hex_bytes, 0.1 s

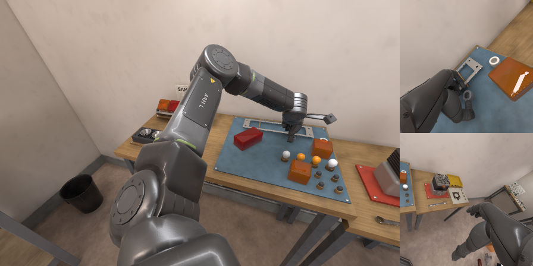R 394 148 2, 0 100 0, 93 0 36, 96, tips 15 -12 123, 21 106 124, 4 106 125, -13 107 122, -28 104 102. L 359 468 542, 1 100 0, -58 0 -81, 19, tips 16 -23 107, 17 -71 107, 6 -43 74, -9 -40 66, -21 -39 60. Base. Head 69 36. Camera 485, -5 61 79, 100 8 0

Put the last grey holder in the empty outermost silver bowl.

800800800800800800000800800800800800800800800800800800800800800800800800800800800800DDF8067DF800800820807800800800800800800800800800800800800800800
